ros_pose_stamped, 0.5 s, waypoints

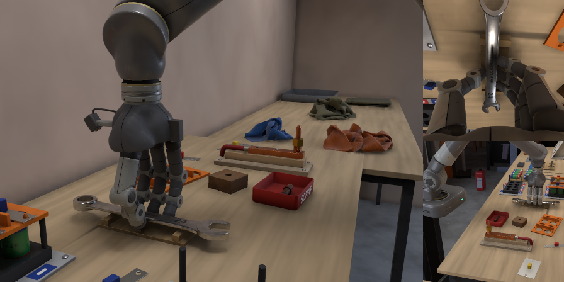R 549 296 34, 0 -3 -100, 15 -99 3, 19, tips 0 -27 175, 30 15 177, 0 15 178, -30 16 178. Camera 159 736 286, 51 -83 -23, -85 -53 1
pose: {position: {x: 0.5490, y: 0.2963, z: 0.0340}, orientation: {x: 0.997, y: 0.077, z: 0.001, w: 0.015}}
gripper: {position: 0.0192}
thumb: {thumb_x: 0.0000, thumb_y: -0.0270, thumb_z: 0.1752}
index: {index_x: 0.0303, index_y: 0.0150, index_z: 0.1774}
middle: {middle_x: 0.0000, middle_y: 0.0155, middle_z: 0.1776}
ring: {ring_x: -0.0303, ring_y: 0.0161, ring_z: 0.1776}

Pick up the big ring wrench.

pose: {position: {x: 0.5490, y: 0.2960, z: 0.0631}, orientation: {x: 0.997, y: 0.077, z: 0.002, w: 0.015}}
gripper: {position: 0.0042}
thumb: {thumb_x: 0.0000, thumb_y: -0.0063, thumb_z: 0.1668}
index: {index_x: 0.0303, index_y: 0.0050, index_z: 0.1737}
middle: {middle_x: 0.0000, middle_y: 0.0054, middle_z: 0.1734}
ring: {ring_x: -0.0303, ring_y: 0.0050, ring_z: 0.1736}
